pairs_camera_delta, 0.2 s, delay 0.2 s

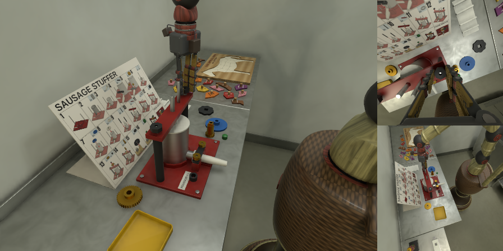R -12 -131 754, -2 82 58, 65 -43 63, 30. Camera 560, 2 -81 -58

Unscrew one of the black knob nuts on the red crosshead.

position x=+0 y=-1 z=+0 rotation rx=+0.0 ry=+0.1 rz=-0.1 grip=+12
